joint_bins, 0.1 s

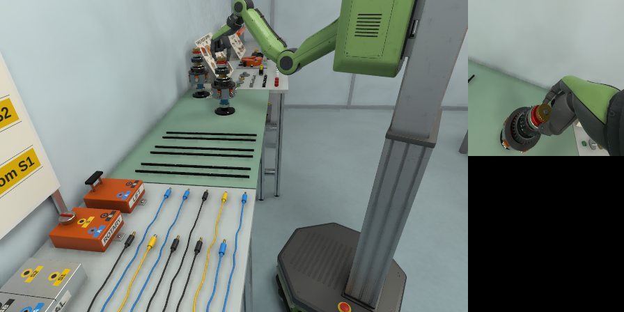R joints 51 -5 87 -101 -5, 665 -103 1052, 0 0 -100, 99 15 0, 25, tips 9 19 125, 20 73 126, 6 45 70, -10 42 62. Torso joints 706. Base. Camera -124 899 1303, 51 -69 -51, -82 -58 -4

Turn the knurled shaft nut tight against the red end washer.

128 128 128 128 128 34 127 130 128 129 126 128 128 128 128 128 128 128 128 128 128 128
